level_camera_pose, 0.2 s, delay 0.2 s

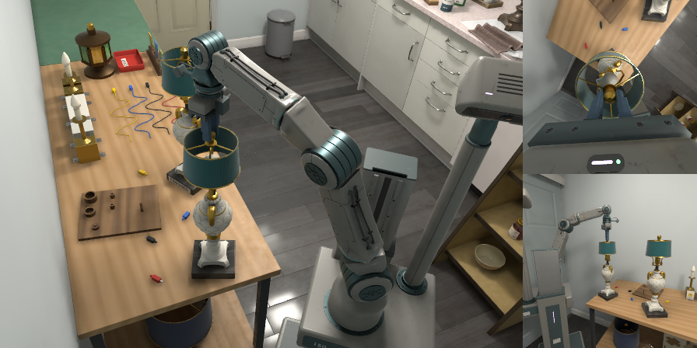R -89 685 901, 0 100 0, 47 0 88, 22. Base. Camera 1204, 4 67 74, 100 -5 0
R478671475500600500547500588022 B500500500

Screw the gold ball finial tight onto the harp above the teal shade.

R478671475500600500599500517000
